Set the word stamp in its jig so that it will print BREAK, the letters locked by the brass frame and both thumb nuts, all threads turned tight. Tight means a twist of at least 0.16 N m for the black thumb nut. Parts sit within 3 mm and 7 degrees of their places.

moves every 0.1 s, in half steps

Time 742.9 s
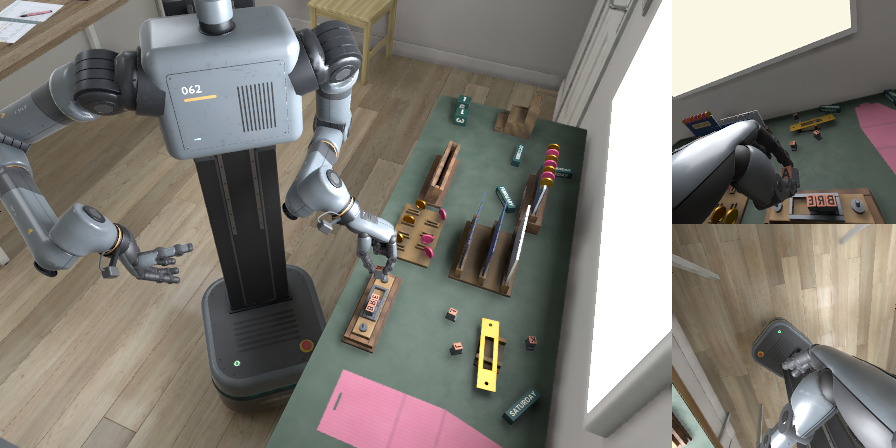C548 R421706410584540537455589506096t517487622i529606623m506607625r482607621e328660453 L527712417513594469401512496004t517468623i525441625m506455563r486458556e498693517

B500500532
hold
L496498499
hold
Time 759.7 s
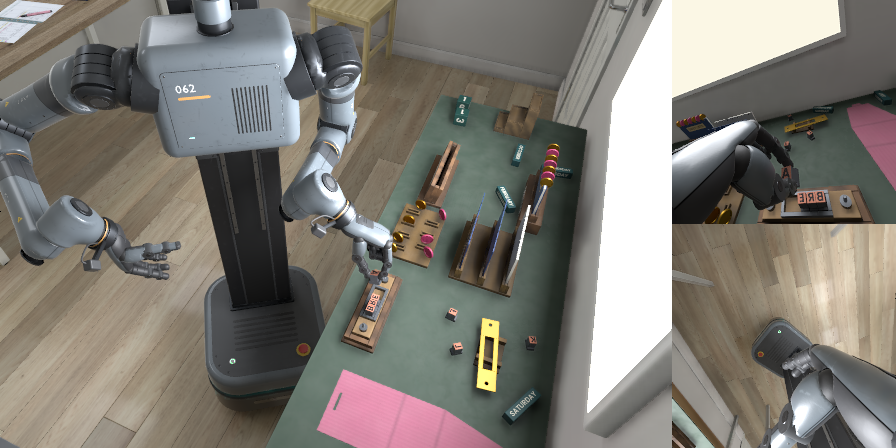C548 R412706413587540528456589511096t517487622i529606623m506607625r482607621e325660466 L522712412512594469401513502003t517468623i525441625m506455563r486458556e501691514

hold
hold
hold
L492498492500504502500
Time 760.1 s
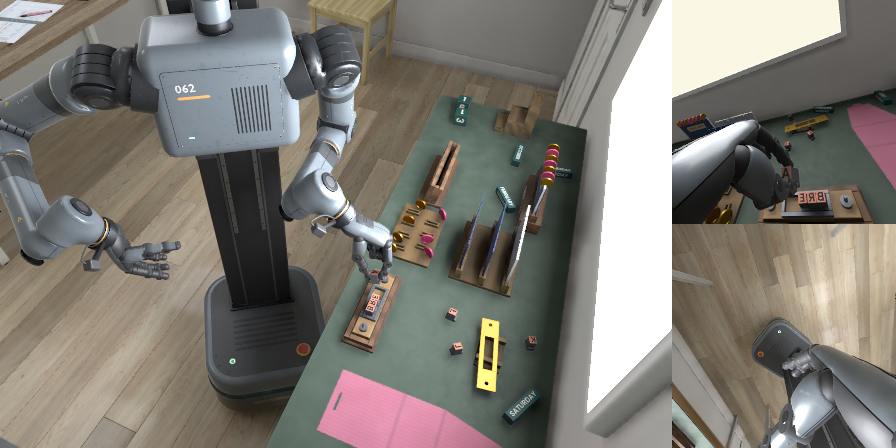C548 R412706413587540528456589511096t517487622i529606623m506607625r482607621e325660466 L522712412511594469401513502003t517468623i525441625m506455563r486458556e501691514

L483496481502506502500
L481500478500508500500
L481504480498508500500
L489502488
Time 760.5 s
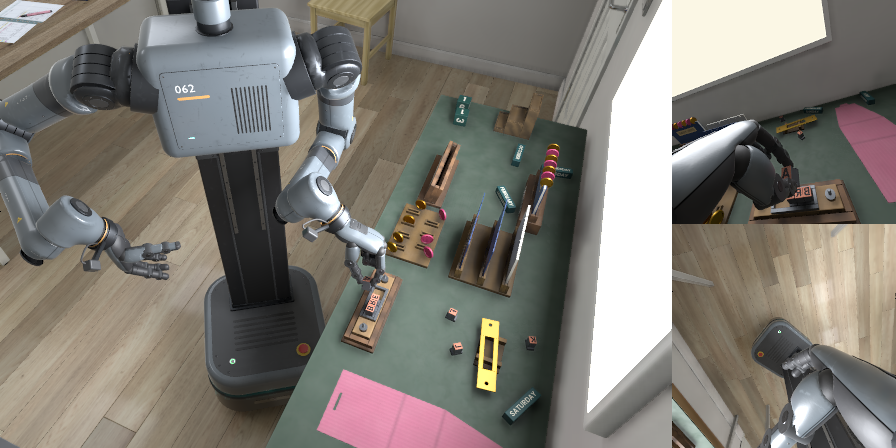C548 R412706413587540528456589511096t517487622i529606623m506607625r482607621e325660466 L518712408509594468401512507003t517468623i525441625m506455563r486458556e501693511

L497500497500502500500
hold
hold
B500500505
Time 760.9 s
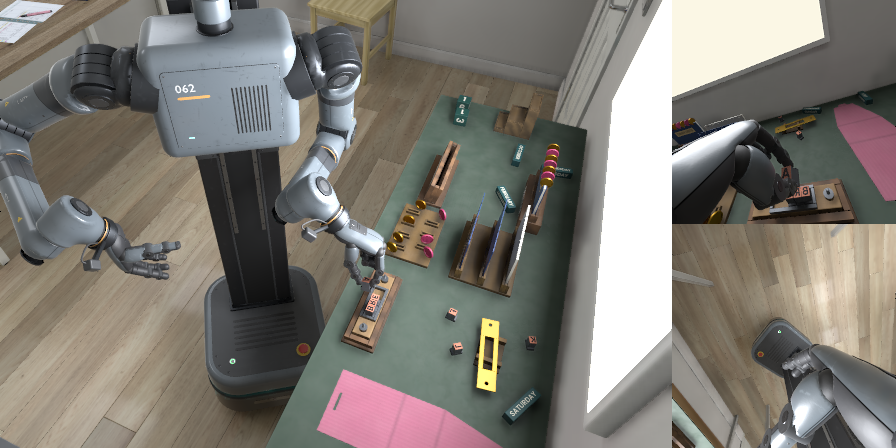C548 R412706413587540528456589511096t517487622i529606623m506607625r482607621e325660466 L518712407509594468401512508003t517468623i525441625m506455563r486458556e501693510

B500500520
B500500538
L502500502 B500500551
R504500499 B500500551
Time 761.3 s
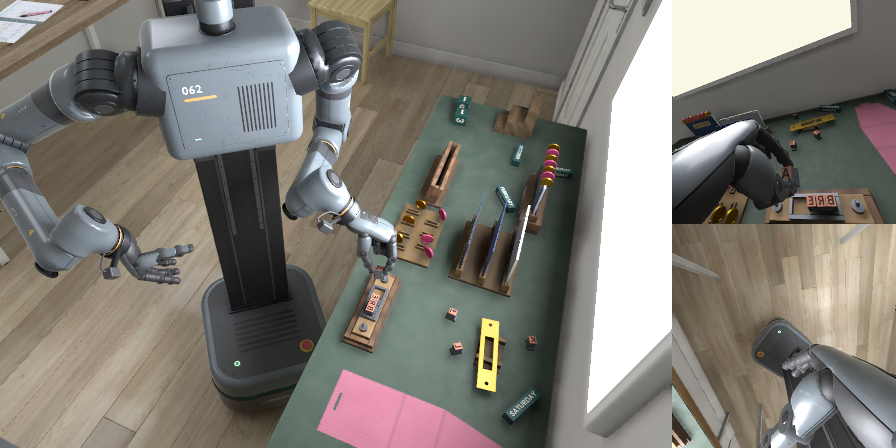C548 R421706410584540538455589506096t517487622i529606623m506607625r482607621e328660455 L527712417513594469401512496003t517468623i525441625m506455563r486458556e498693516

B500500541
B500500522
hold
R496500501 L498500498
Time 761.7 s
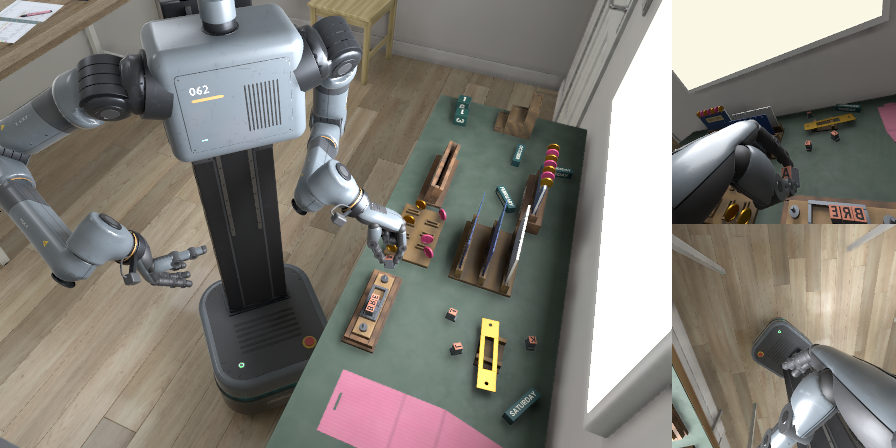C548 R426707409581540543455589503096t517487622i529606623m506607625r482607621e331661445 L531712423514594470401512490003t517468623i525441625m506455563r486458556e495693521

hold
L500500500
hold
hold
L500500502
